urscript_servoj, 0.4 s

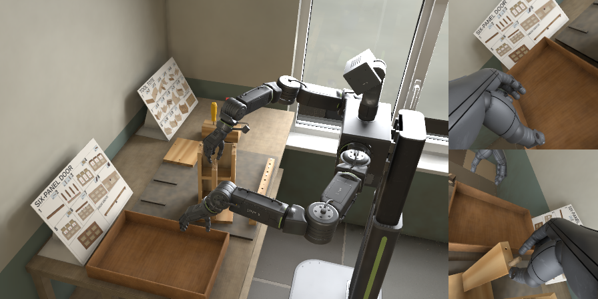R joints 101 -7 -91 57 94 -55 11, 566 201 1121, 1 4 -100, 57 82 4, 14, tips 12 21 104, 13 58 105, 6 38 59, -8 34 53, -18 33 47. L joints 89 81 -85 90 84 -58 11, 538 482 1050, -1 -1 -100, -100 0 1, 61, tips 12 -2 105, 18 -76 105, 3 -76 105, -11 -77 102, -23 -78 91. Torso joints 749. Base. Camera 168 1482 2134, 22 -78 -58, -96 -28 2
servoj([1.7704, -0.1185, -1.5852, 1.0031, 1.6461, -0.9685, 0.1953]) # right
rq_move(212) # right
set_thumb([0.012, 0.021, 0.104]) # right
set_index([0.013, 0.058, 0.105]) # right
set_middle([0.006, 0.038, 0.059]) # right
set_ring([-0.008, 0.034, 0.053]) # right
set_little([-0.018, 0.033, 0.047]) # right
servoj([1.5564, 1.4104, -1.4908, 1.5646, 1.4598, -1.0037, 0.1868]) # left
rq_move(61) # left
set_thumb([0.012, -0.002, 0.105]) # left
set_index([0.018, -0.076, 0.105]) # left
set_middle([0.003, -0.076, 0.105]) # left
set_ring([-0.011, -0.077, 0.102]) # left
set_little([-0.023, -0.078, 0.091]) # left
set_torso([0.749])
set_base([0.000, 0.000, 0.0000])

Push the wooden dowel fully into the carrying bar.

servoj([1.7831, -0.1187, -1.5733, 0.9979, 1.6537, -0.9845, 0.1905]) # right
rq_move(213) # right
set_index([0.012, 0.057, 0.105]) # right
set_middle([0.005, 0.038, 0.061]) # right
set_ring([-0.008, 0.034, 0.055]) # right
set_little([-0.018, 0.033, 0.048]) # right
rq_move(60) # left
set_middle([0.004, -0.076, 0.105]) # left
set_base([0.000, 0.000, 0.0005])
